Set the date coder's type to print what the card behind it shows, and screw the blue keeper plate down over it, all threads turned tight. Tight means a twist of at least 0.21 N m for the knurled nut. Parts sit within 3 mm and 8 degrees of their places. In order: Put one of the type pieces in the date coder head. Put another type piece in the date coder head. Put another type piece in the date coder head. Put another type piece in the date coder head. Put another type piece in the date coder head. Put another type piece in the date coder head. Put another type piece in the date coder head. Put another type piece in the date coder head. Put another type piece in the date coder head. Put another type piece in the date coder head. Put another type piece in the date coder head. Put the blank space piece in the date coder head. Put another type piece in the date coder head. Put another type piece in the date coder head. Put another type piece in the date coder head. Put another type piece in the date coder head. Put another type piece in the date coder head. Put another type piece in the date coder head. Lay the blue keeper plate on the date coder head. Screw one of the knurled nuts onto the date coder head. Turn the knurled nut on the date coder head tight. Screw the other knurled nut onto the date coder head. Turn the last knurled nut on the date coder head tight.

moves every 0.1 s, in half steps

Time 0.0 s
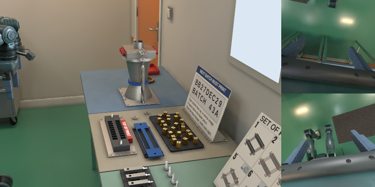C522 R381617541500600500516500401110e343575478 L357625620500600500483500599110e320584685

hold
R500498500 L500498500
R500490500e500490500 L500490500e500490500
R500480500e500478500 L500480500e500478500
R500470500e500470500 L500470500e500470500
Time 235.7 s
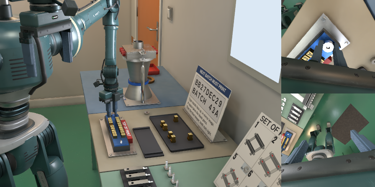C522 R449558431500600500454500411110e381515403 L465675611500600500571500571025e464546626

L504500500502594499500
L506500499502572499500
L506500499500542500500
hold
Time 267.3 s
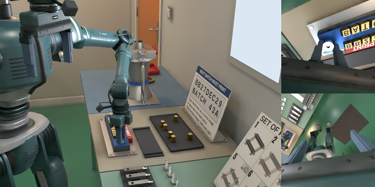C522 R449558431500600500454500411110e381515403 L480674549500600499544500590027e479585617

L500502500503616501500
L500502500503598501500
L500502500500572500500
L500502500500540500500
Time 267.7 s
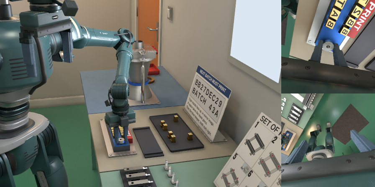C522 R449558431500600500454500411110e381515403 L480674549500600500593500537027e480584616

L500502500502514499500
hold
hold
L500504500500470500510
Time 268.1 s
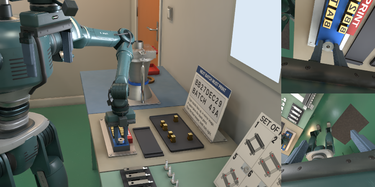C522 R449558431500600500454500411110e381515403 L480674549500600500595500530027e480584616

L500504500500438500507
L500504500500414500500
L500500500499396498500
L500500500499388498500
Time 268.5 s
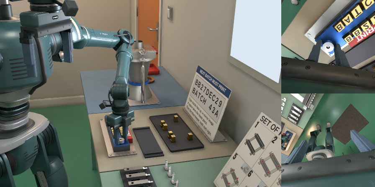C522 R449558431500600500454500411110e381515403 L480674549500600500561500580034e479586616

L500500500500388500500e498502501
L500500500500388500500
L500500500500388500500
L500502500500388500500
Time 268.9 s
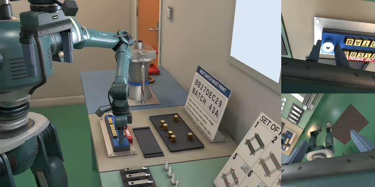C522 R449558431500600500454500411110e381515403 L480674549500600500490500599034e478587617

L500500500500386500500
L500500500499388498500
L500500500499388498500
L500502500500388500500
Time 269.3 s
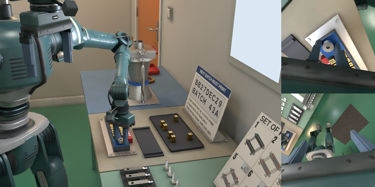C522 R449558431500600500454500411110e381515403 L480674549500600500412500548034e477588617

L500502500500388500500e500502500
L500500500500388500500
L500498500499388498500
L498500501499390498500
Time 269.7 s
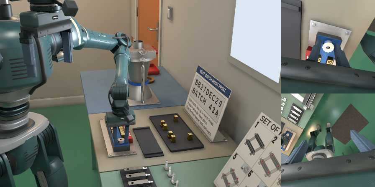C522 R449558431500600500454500411110e381515403 L480674549500600500403500475034e476589618

L500500500500388500500
L502500499500388500500
L500500500500386500500
L500500500499388498500
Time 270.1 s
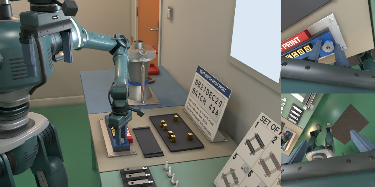C522 R449558431500600500454500411110e381515403 L480674549500600500465500406034e475591618

L500500500499388498500e497502502
L500500500500388500500
L500500500500388500500
R500500500 L500502500500388500500
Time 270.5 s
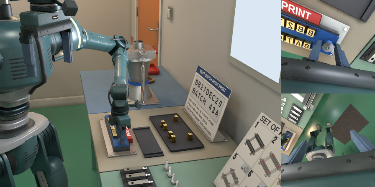C522 R449558431500600500454500411110e381515403 L480674549500600500538500407034e473592619

L500500500500390500500
L500500500500406500500
L500500500500432500487
L500500500500488500500
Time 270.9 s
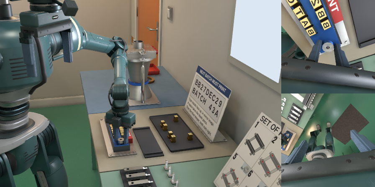C522 R449558431500600500454500411110e381515403 L480674549500600500593500462030e472594619

L500500500500546500500
L500500500500586500500e510490497
L500500500500604500500
L500500500500612500500
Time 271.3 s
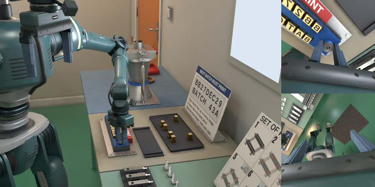C522 R449558431500600500454500411110e381515403 L480674549500600500559500420027e473592619

L500500500500616500490
L500500500500614500500
L500500500500614500500
L500500500501612502500
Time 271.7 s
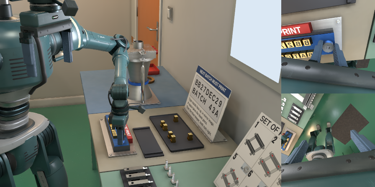C522 R449558431500600500454500411110e381515403 L480674549500600500487500401027e474591618

L500500500501614502500e509492495
L500500500500616500500
L500500500500614500500
L500502500502614499500
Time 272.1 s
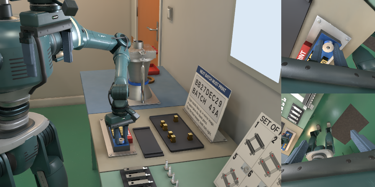C522 R449558431500600500454500411110e381515403 L480675549500600500410500456027e476590618

L500502500500614500500
L501502502500614500500e509490495
L501502502502614499500
L501502502503612501500
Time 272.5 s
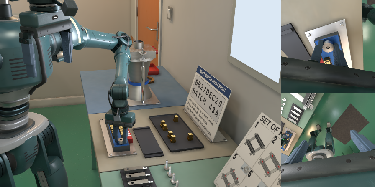C522 R449558431500600500454500411110e381515403 L480675549500600500409500541027e477588617

L501502502500614500500
L501502502500616500500
L501502502503612501500
L500502500502614499500
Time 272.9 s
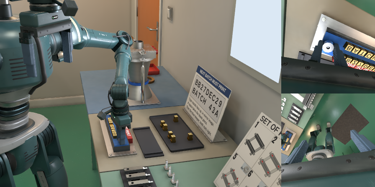C522 R449558431500600500454500411110e381515403 L480675549500600500471500596027e478587617

L500502500502616499500
L500502500503614501500e512490493
L500502500501616502500
L500502500503614501500
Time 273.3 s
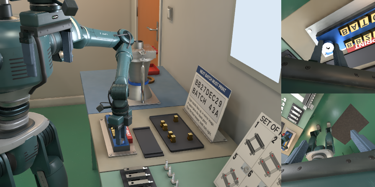C522 R449558431500600500454500411110e381515403 L480675549500600499556500583027e479585616

L500502500502610499500
L500502500500594500500
L500502500500572500500
L500502500500540500500
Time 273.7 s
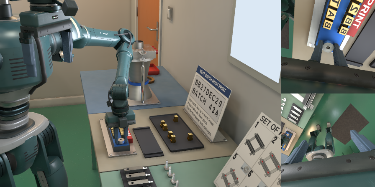C522 R449558431500600500454500411110e381515403 L480675549500600500596500526027e480584616

L500502500500514500500
hold
hold
L500500500500470500510
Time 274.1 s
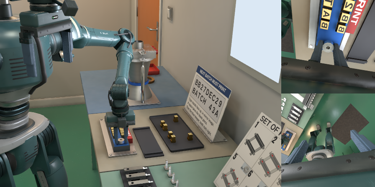C522 R449558431500600500454500411110e381515403 L480675549500600500598500520027e480584616

L500500500500438500507
L500500500500412500500
L500500500500396500500
L500500500500386500500
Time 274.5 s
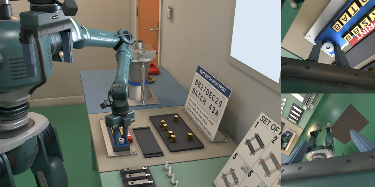C522 R449558431500600500454500411110e381515403 L480675549500600500575500566034e479585616

L502500499500386500500e500502500
L502500499500386500500
L499500498499386498500
L498500501499386498500
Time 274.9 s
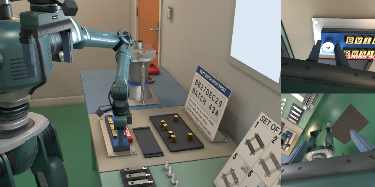C522 R449558431500600500454500411110e381515403 L480675549500600500488500599034e479587616

L500498500500384500500
L500498500500384500500
L500500500500386500500
L500500500499388498500
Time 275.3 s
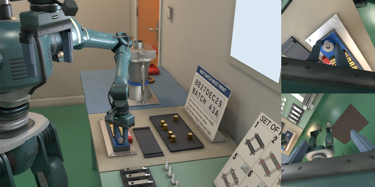C522 R449558431500600500454500411110e381515403 L480675549500600500415500553034e477588617

L500500500499388498500
L500500500500386500500e498502501
L500500500500384500500
L502500499499386498500
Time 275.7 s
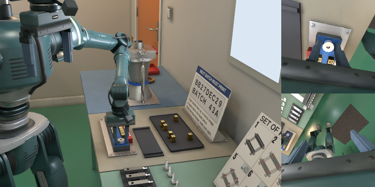C522 R449558431500600500454500411110e381515403 L480674549500600500405500469034e476589618

L500500500499388498500
L500500500500384500500
L499500498500384500500
L500500500499388498500
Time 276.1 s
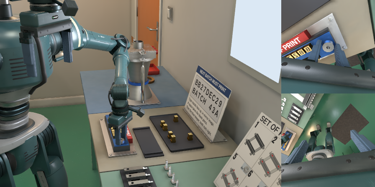C522 R449558431500600500454500411110e381515403 L480674549500600500462500407034e475591618

L500500500499388498500e497502502
L500500500500384500500
L500500500500386500500
L500500500500386500500
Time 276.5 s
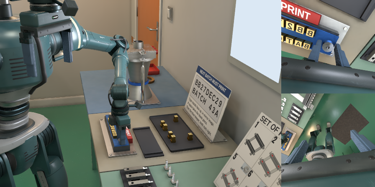C522 R449558431500600500454500411110e381515403 L480674549500600500546500411034e473592619

L500500500499388498500
L500500500500404500500
L500500500500432500487
L500500500500488500500
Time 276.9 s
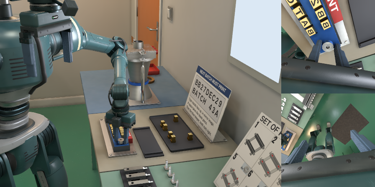C522 R449558431500600500454500411110e381515403 L480674549500600500593500462029e472594619

L500502500500546500500e506492499
L500500500500586500500
L500500500500606500500
L500500500500612500500
